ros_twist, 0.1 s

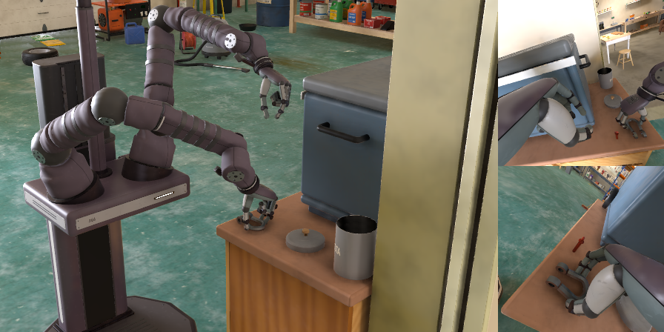R 527 200 16, -8 -1 -100, -2 100 -1, 49, tips 16 9 140, 24 72 140, 6 74 140, -9 36 58, -23 34 52. L 415 369 288, 24 -31 -92, -96 -24 -17, 9, tips 16 -24 140, 15 -60 141, 7 -35 80, -9 -33 70, -22 -32 63. Camera 1811 -983 912, -69 62 -38, 67 74 0

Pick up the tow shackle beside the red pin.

right_twist: {linear: {x: -0.002, y: -0.011, z: 0.118}, angular: {x: -0.14, y: 0.46, z: -0.42}}
right_gripper: {position: 0.034}
right_thumb: {thumb_x: 0.000, thumb_y: 0.000, thumb_z: 0.000}
right_index: {index_x: 0.000, index_y: 0.000, index_z: 0.000}
right_middle: {middle_x: 0.000, middle_y: 0.000, middle_z: 0.000}
right_ring: {ring_x: 0.000, ring_y: 0.000, ring_z: 0.000}
right_little: {little_x: 0.000, little_y: 0.000, little_z: 0.000}
left_twist: {linear: {x: 0.015, y: -0.032, z: -0.069}, angular: {x: 0.17, y: 0.07, z: -0.30}}
left_gripper: {position: 0.009}
left_thumb: {thumb_x: 0.000, thumb_y: 0.000, thumb_z: 0.000}
left_index: {index_x: 0.000, index_y: 0.000, index_z: 0.000}
left_middle: {middle_x: 0.000, middle_y: 0.000, middle_z: 0.000}
left_ring: {ring_x: 0.000, ring_y: 0.000, ring_z: 0.000}
left_little: {little_x: 0.000, little_y: 0.000, little_z: 0.000}
